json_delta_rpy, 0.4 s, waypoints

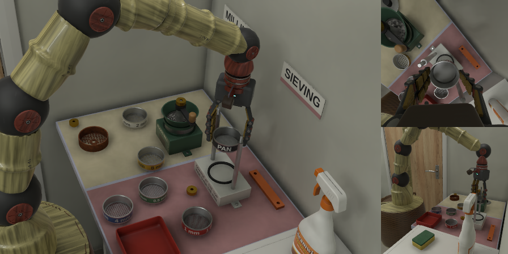R 608 18 180, -1 0 -100, 69 -73 -1, 79. Camera -75 -809 1088, 43 64 -64, 86 -51 7

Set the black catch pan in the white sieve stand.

{"arm": {"position": {"x": 1.2, "y": 0.4, "z": -80.2}, "rotation": {"roll": 0.0, "pitch": -0.5, "yaw": 0.0}, "grip": 0.57}}
